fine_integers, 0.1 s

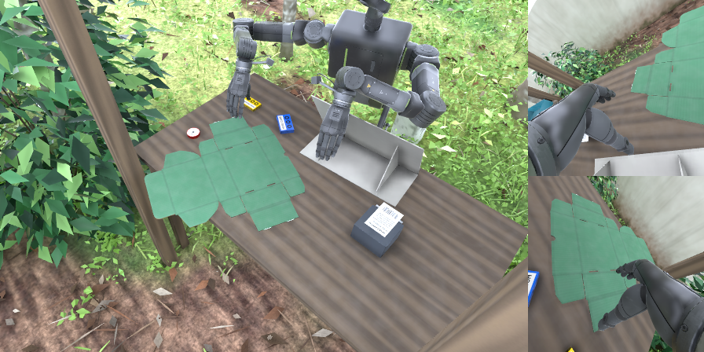R 460 -367 919, 0 0 -100, 99 15 0, 96, tips 15 -11 123, 21 105 124, 4 106 125, -13 106 122, -28 104 102. L 604 26 1013, 0 0 -100, -100 0 0, 96, tips 15 12 123, 21 -106 124, 4 -106 125, -13 -107 122, -28 -104 102. Base. Camera 1471 230 1898, -57 -28 -77, -44 90 -1
46019,-36675,91852,-20450,-23803,22,9600,1499,-1147,12325,2110,10518,12440,393,10553,12530,-1254,10641,12165,-2812,10401,10244,60374,2598,101272,-22220,22208,47,9600,1511,1198,12309,2107,-10567,12423,400,-10621,12529,-1251,-10688,12155,-2812,-10439,10221,0,0,0

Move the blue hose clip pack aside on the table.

44826,-34837,91514,-17391,-26108,25,9600,1499,-1047,12325,2110,10418,12440,393,10453,12530,-1254,10466,12163,-2816,10334,10324,60398,2652,101247,-22222,22211,22,9600,1511,1198,12309,2107,-10567,12423,400,-10621,12529,-1251,-10688,12155,-2812,-10439,10221,-1,0,0
